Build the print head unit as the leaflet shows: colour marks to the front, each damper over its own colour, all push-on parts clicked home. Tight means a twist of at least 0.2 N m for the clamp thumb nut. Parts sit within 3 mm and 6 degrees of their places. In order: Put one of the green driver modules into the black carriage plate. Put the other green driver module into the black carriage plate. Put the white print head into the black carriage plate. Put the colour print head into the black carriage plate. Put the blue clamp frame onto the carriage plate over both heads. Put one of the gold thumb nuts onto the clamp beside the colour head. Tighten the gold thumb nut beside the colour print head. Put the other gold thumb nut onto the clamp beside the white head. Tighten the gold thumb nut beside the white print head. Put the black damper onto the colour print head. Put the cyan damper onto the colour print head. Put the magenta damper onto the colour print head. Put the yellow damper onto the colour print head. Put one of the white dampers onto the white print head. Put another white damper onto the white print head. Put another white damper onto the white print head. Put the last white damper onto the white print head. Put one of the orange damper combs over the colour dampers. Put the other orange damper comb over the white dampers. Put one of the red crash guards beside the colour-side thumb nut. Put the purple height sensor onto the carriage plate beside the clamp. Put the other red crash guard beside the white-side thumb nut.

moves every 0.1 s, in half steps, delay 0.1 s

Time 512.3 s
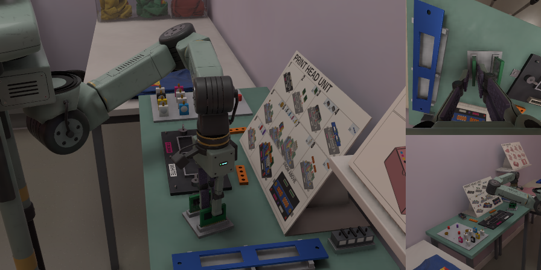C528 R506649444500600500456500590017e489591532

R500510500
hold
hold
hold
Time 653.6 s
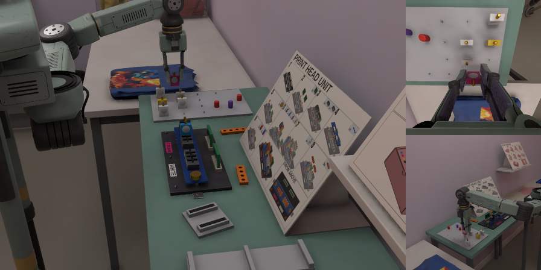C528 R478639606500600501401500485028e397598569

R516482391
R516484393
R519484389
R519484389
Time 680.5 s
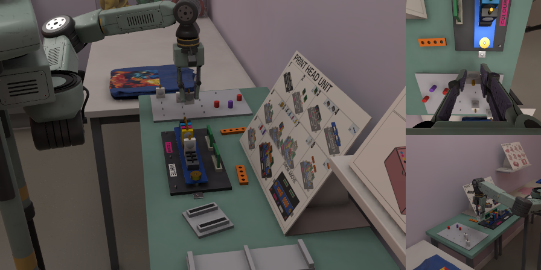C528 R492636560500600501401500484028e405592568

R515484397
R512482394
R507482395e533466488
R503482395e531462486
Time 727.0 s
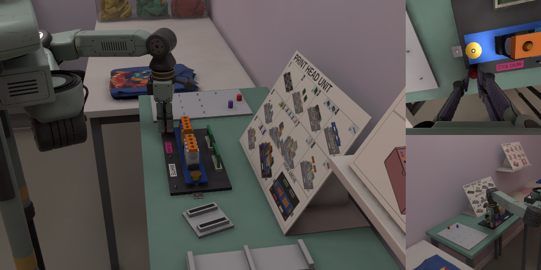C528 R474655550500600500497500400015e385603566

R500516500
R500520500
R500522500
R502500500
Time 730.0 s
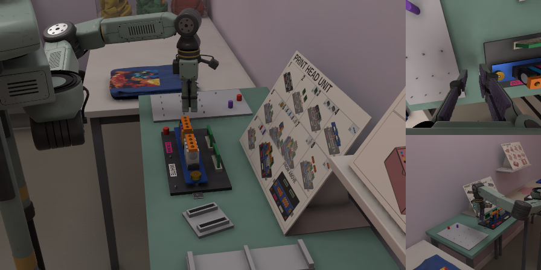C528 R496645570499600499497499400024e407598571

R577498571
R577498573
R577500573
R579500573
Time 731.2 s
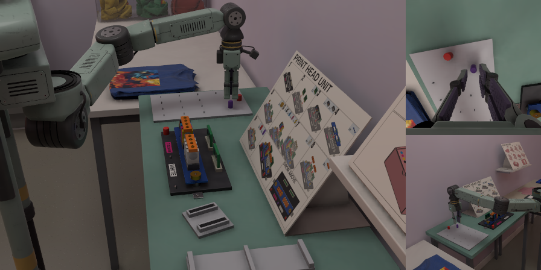C528 R524648596500600500497500400024e439601570

R500528500
R500534500
R500528500500500500483
R498518500
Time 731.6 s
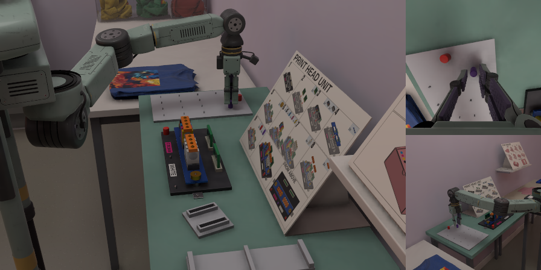C528 R524654596500600500496500400024e438604570

R500508500
R500502500
hold
hold
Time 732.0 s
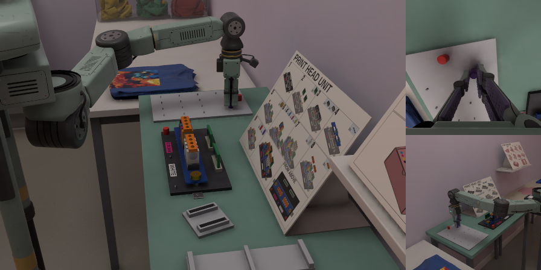C528 R524655596500600500497500400013e438604571

hold
hold
R495478495
R484460487
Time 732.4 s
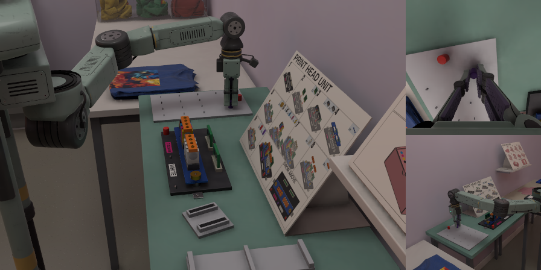C528 R524654596500600500497500400013e437604570

R458464467500502500500
R432484445500504500500
R418494434500504500500
R418496434498504502500
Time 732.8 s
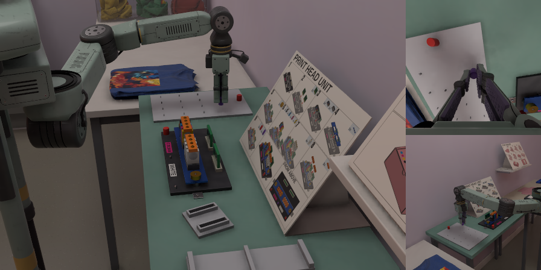C528 R511649586501600501495501400013e422600572

R416498432498506502500e416504499
R418498432498506502500
R418498432498504502500
R416498430498504502500
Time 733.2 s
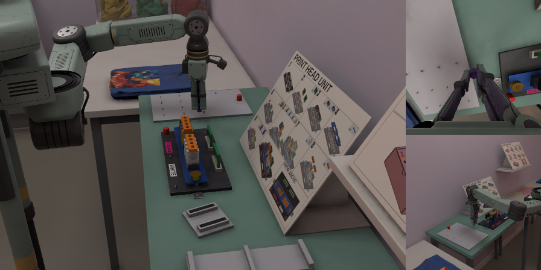C528 R494648572501600501491501400013e404600571

R419496426498504502500
R426498424498506502500
R433498417498506502500
R443496411498506502500
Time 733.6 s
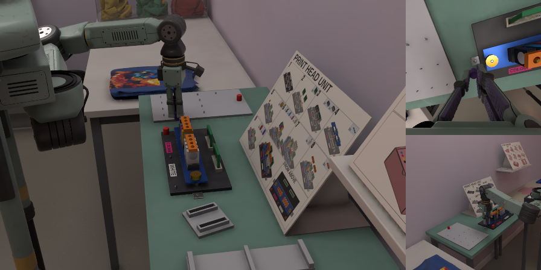C528 R478648555501600501487501401013e388600567

R462496404498506502500
R481498396
R504498393498504502500
R521496398498506502500
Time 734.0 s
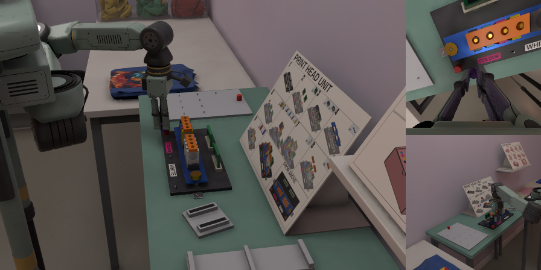C528 R473647535500600501484501401013e389596566

R531498398
R531502406498504500500
R524516433
R514528464
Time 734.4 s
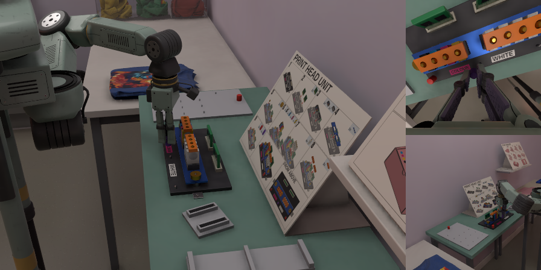C528 R478648516500600501481501402013e405589567

R507522487496502499500
R503510496
hold
hold
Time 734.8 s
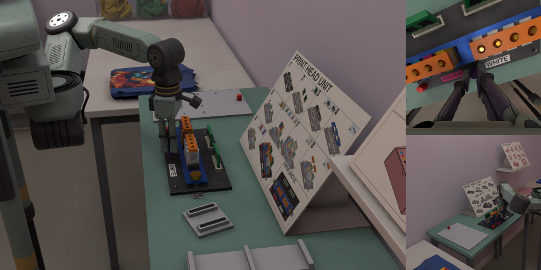C528 R479651515500600500480500402013e406591568

hold
R500502498
R498504498
R498508500
R498510500
R500510500
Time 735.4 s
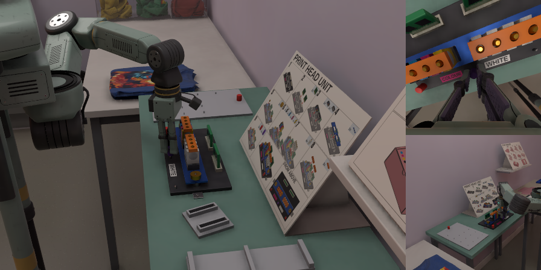C528 R479653514500600500480500402013e406591568

R500510500
R500512500
R500510500
R500510500
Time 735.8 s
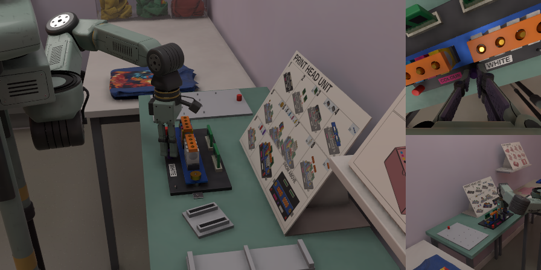C528 R479654514500600500480500402013e406592569

R500514500
R500518500
R500522500
R502500500
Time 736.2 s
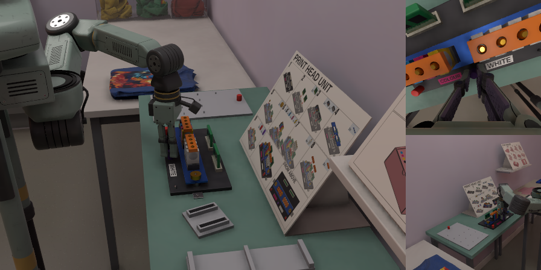C528 R479655515500600500480500402013e406592569

R500498500
hold
hold
hold
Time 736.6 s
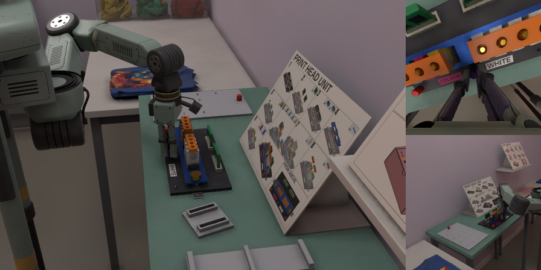C528 R479655515500600500480500402013e406592569

hold
R500496500500500500510
hold
hold
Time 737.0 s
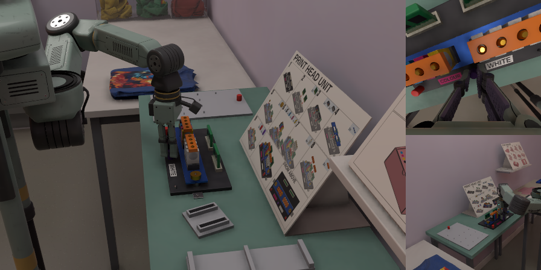C528 R479654514500600500480500402018e406591569

hold
hold
hold
R500476500
R499452506500498500505
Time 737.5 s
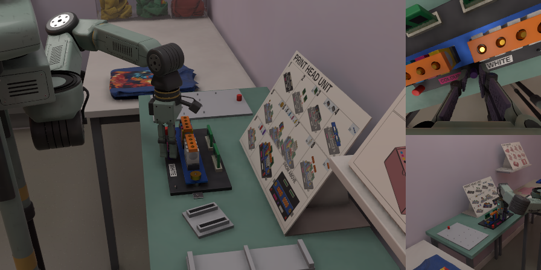C528 R479654514500600500480500402023e406591568

R494454538
R487470575500500500500
R482488598
R484496607
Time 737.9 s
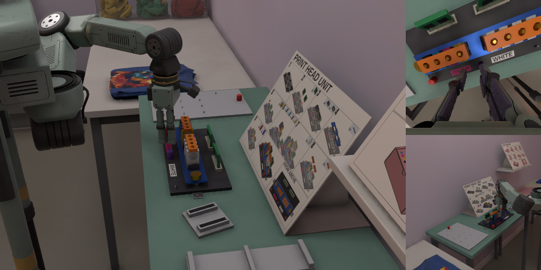C528 R477645525500600500481500402028e395594567

R494500611
R503500613
R516502613
R528502610
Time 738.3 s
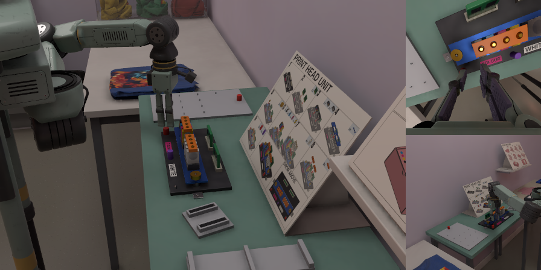C528 R477645548500600499481499402028e389599567

R544500603504502501500
R556500595
R568500587
R576500585
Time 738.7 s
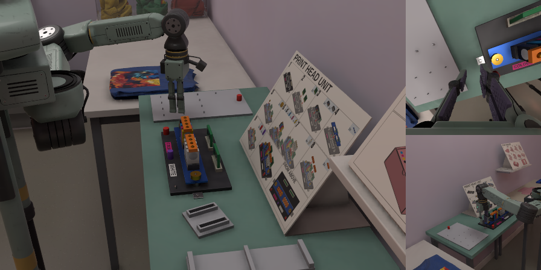C528 R486645569500600499480499402028e400600570

R582500580
R585500575
R587500575
R587500573
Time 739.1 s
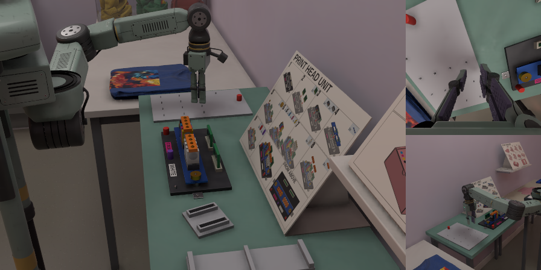C528 R503645586499600499480499402028e418600572

R587500575
R589500575
R585500573
R582502568
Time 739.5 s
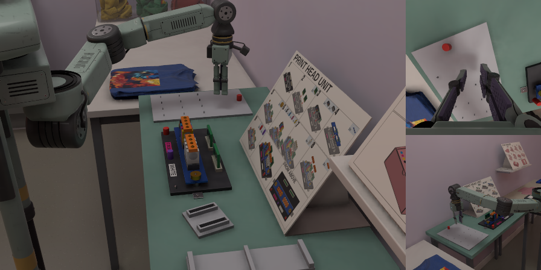C528 R521645602499600499480499402028e442601569

R559514549
R539526530
R517522516
hold
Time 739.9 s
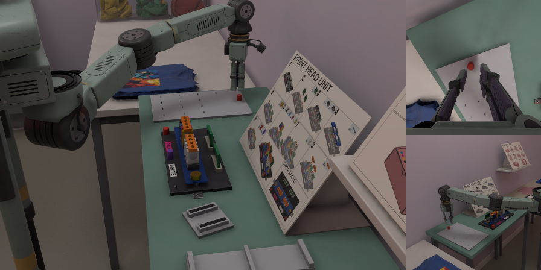C528 R532648610499600499480499402028e457603564

hold
hold
R502500500
hold
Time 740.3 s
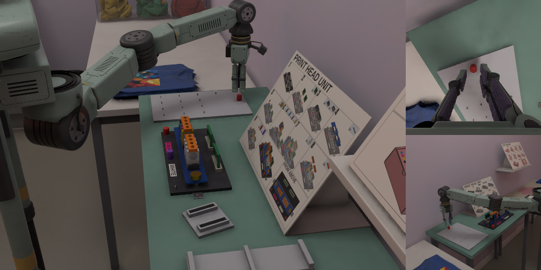C528 R532649611500600500480500402028e456603564

R502506500
R500520500
R500530500
R500532500
R500524500500502500481
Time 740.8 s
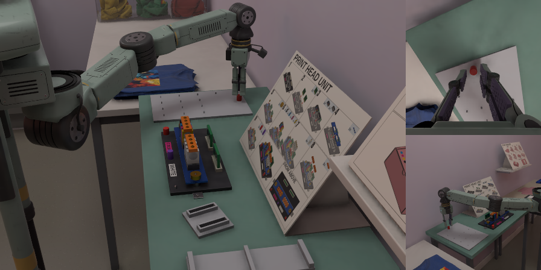C528 R532653611500600500480500402028e456605565

R500514500
R500506500
hold
hold
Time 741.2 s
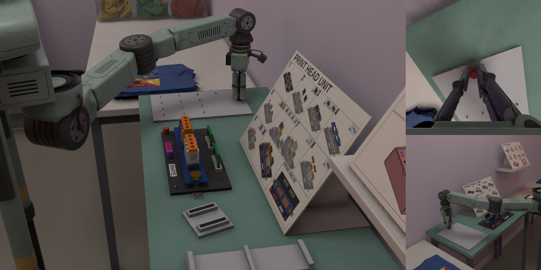C528 R532656611500600500479500402016e455606565

hold
hold
R496476497
R490454490
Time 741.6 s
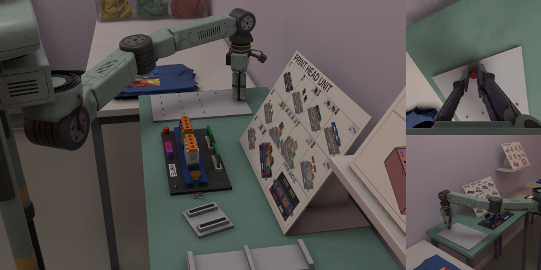C528 R532655611500600500479500402015e455605565

R468450467
R445468442
R428486424498498500500
R423494419
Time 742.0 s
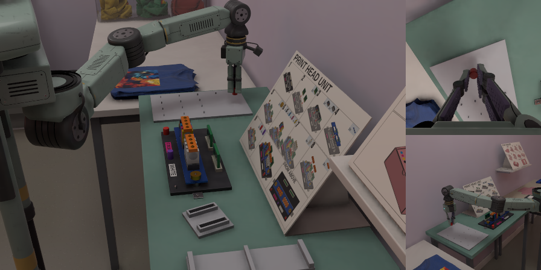C528 R524647602500600502479502402015e437601570

R425498419
R423500417
R423502417e415506505
R421500416
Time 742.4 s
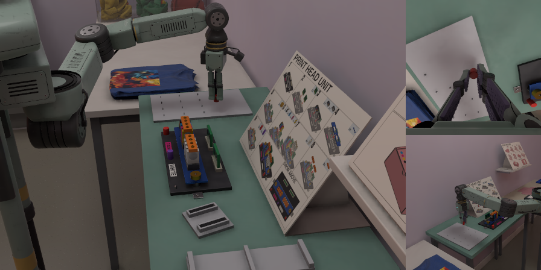C528 R508647585501600501480502402015e417600572

R423500417
R423500417
R423500417
R423500417
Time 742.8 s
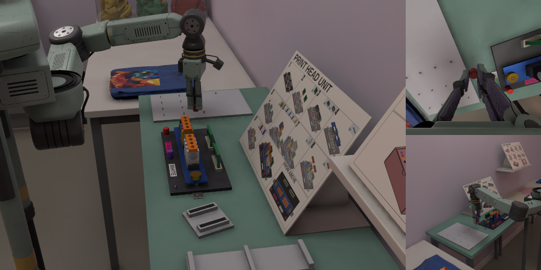C528 R491647567501600501480501402015e400600570

R428500414
R433500409
R442500402
R454500397
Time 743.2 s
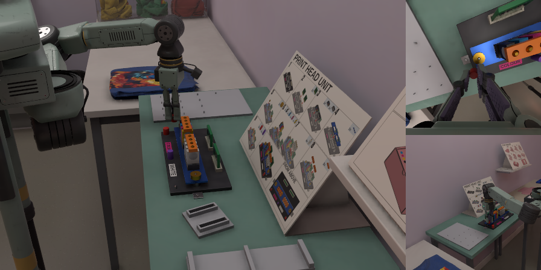C528 R477647549501600501480501402015e388599566

R469500394
R484500389
R501500386
R513500386
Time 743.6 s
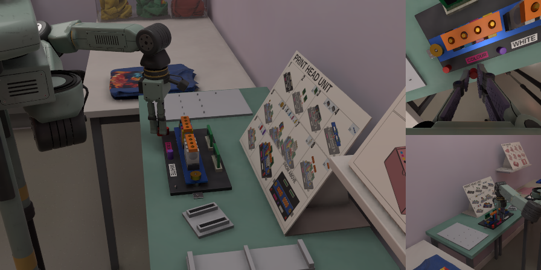C528 R471647526500600501480501402015e392593566

R524500391
R532500392e621468508
R539500392498498500500e645488509
R541500390e658504504
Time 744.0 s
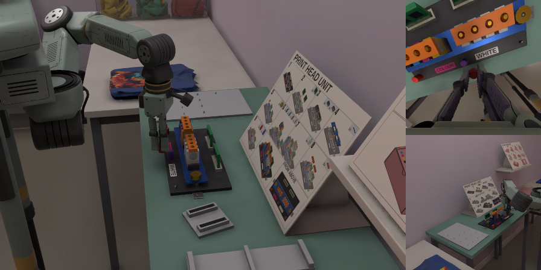C528 R476647503500600501480501402015e417586567

R538500394e660510488
R535504397e650508474
R525518428e603504474
R516528462e550502486
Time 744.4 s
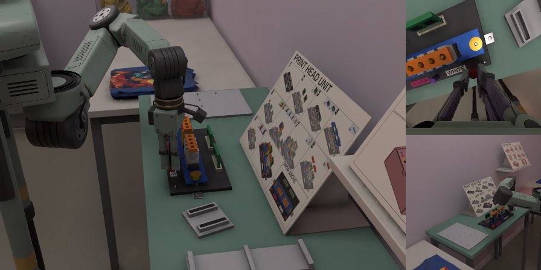C528 R483648482500600501481501402015e447586563

R505522485
R503510495
hold
hold
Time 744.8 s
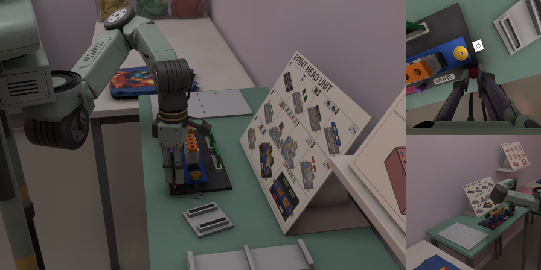C528 R485652479500600500481500402015e449587562

hold
R500500500
hold
R498504500
R498506502
R498508502
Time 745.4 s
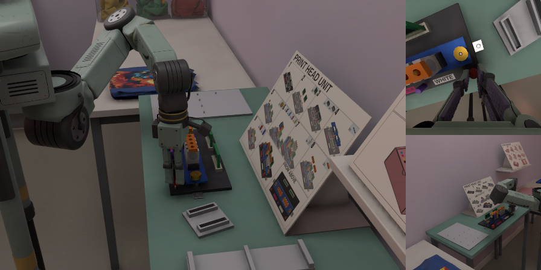C528 R484652479500600500481500402015e449587562

R498510500
R500512500
R500512500
R500510500
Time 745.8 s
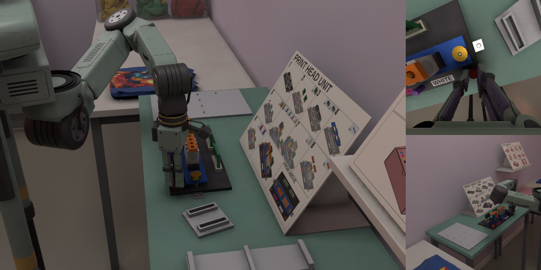C528 R484654479500600500481500402015e449588562

R500510500
R500512500
R500516500
R500520500
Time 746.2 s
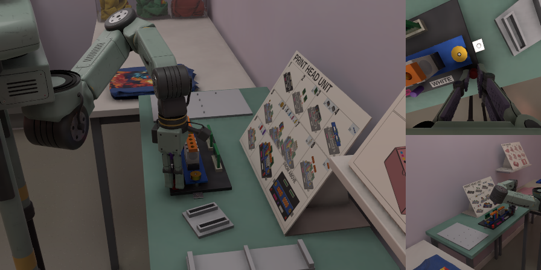C528 R484655479500600500481500402015e450588562

R500524500
R502498500
hold
hold
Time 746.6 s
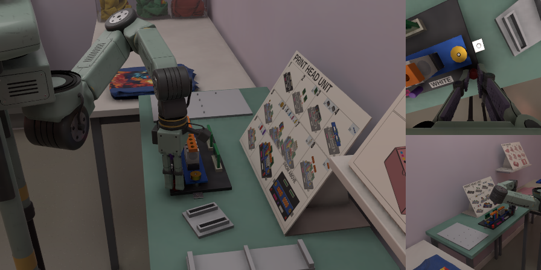C528 R484656479499600500481500402015e449588562

hold
hold
hold
R500500500
hold
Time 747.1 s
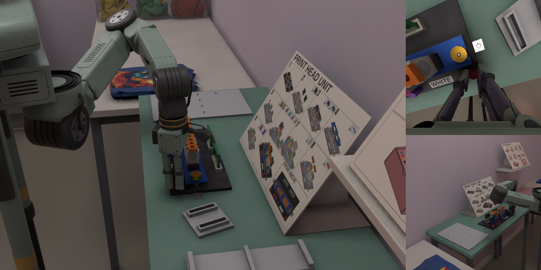C528 R484656479500600500481500402015e450588562

hold
hold
R500500500500500500510
R500500500500500500509
hold
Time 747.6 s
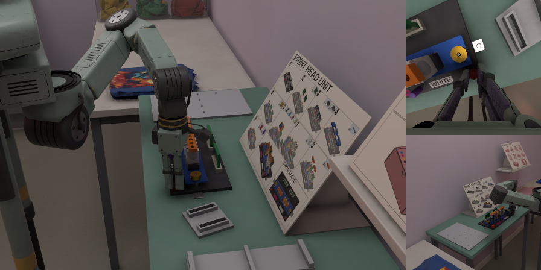C528 R484656479500600500481500402017e450588562

hold
hold
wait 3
R500496500
R500492500
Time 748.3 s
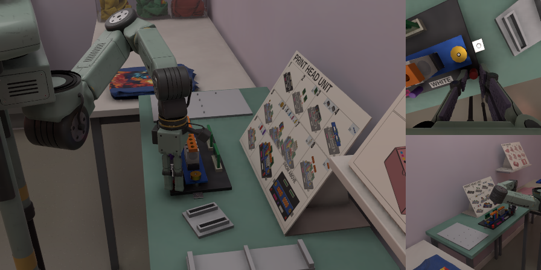C528 R484656479500600500481500402025e449588562

R500492500
hold
hold
R500480500
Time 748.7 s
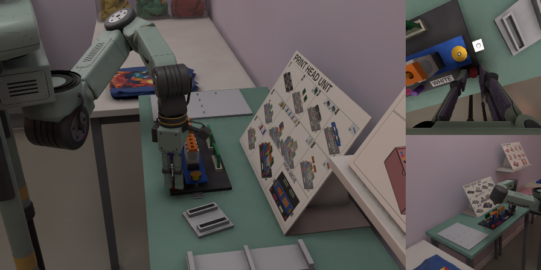C528 R484654479500600500481500402025e449587562

R498458502500500500540e497506504
R490440500500500500540e495504503
R480434498500500502540
R467426493500500502540
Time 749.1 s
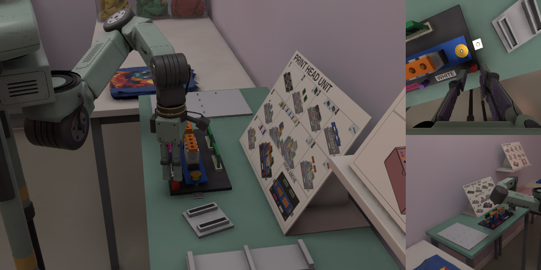C528 R483645479500600500481500402034e447587562

R455426491500500500537
R451426492
R453432492
R462462494
